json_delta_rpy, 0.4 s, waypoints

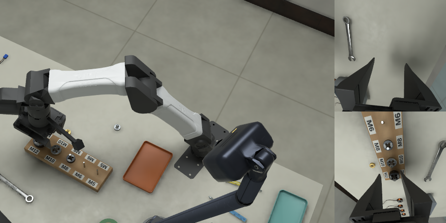R 382 -27 84, 15 -1 -99, -14 99 -3, 48. L 398 291 111, 1 -5 -100, -4 100 -5, 75. Camera -219 395 1407, 27 -45 -85, -80 -60 6

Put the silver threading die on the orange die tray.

{"right": {"position": {"x": -7.6, "y": 0.5, "z": -51.1}, "rotation": {"roll": 0.6, "pitch": 1.4, "yaw": -0.3}}}
